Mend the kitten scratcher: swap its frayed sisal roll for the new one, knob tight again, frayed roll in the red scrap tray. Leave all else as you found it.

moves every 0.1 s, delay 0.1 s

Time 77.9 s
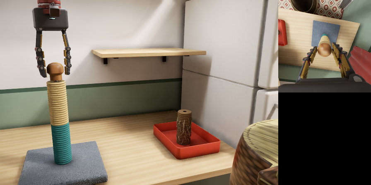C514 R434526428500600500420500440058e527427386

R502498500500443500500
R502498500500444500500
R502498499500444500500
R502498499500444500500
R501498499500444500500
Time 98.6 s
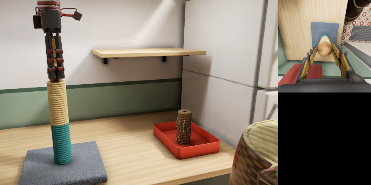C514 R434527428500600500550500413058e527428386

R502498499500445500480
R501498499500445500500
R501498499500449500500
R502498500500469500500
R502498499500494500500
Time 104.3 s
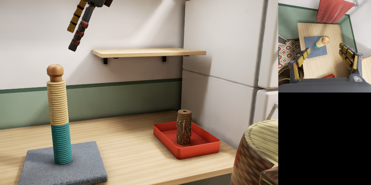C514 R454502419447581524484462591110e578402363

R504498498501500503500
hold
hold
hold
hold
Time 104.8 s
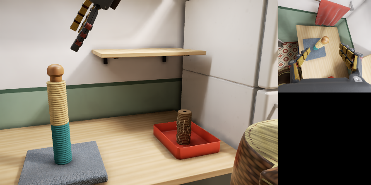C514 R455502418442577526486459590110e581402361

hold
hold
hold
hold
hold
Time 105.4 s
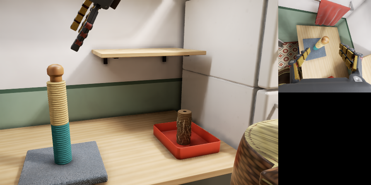C514 R455502418442577526486459590110e582402361

done
